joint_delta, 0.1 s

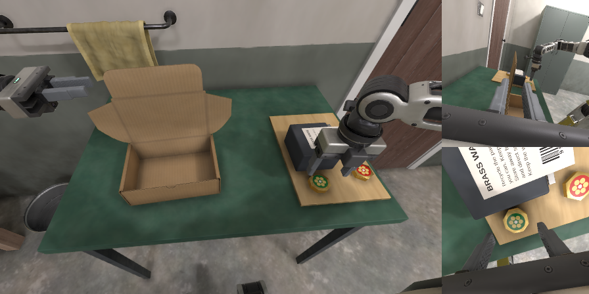R joints 84 75 -101 123 80 -77 60, 343 -307 82, 0 0 -100, -19 -98 0, 73. L joints 94 53 -122 67 19 81 65, 506 219 257, 1 -100 0, -100 -1 0, 24. Torso joints 397. Base. Head -8 50. Camera 116 -11 486, 64 -9 -76, -14 -99 0

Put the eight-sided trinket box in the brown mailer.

R462488484478466541500500 B500500500
